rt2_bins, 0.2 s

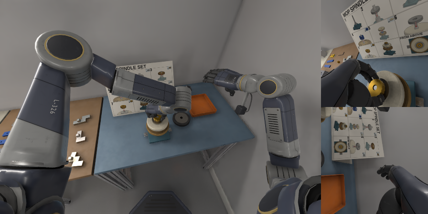R 562 -278 260, 59 -20 -78, 54 82 20, 96, tips 15 -23 117, 21 117 118, 4 118 118, -13 118 115, -28 114 95. L 464 12 153, 0 0 -100, -64 -77 0, 32, tips 17 -24 124, 23 -71 125, 5 -71 125, -10 -42 57, -22 -40 52. Base. Head 0 49. Camera 112 -2 632, 66 0 -75, 0 -100 0

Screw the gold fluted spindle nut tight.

0 128 128 128 128 128 128 0 128 128 128 128 128 128 128 128 128 128 128 128 128 128 128 129 128 128 128 128 51 209 128 128 128 128 128 128 128 128 128 128 127 127 128 128 128 128 128 128 128 128
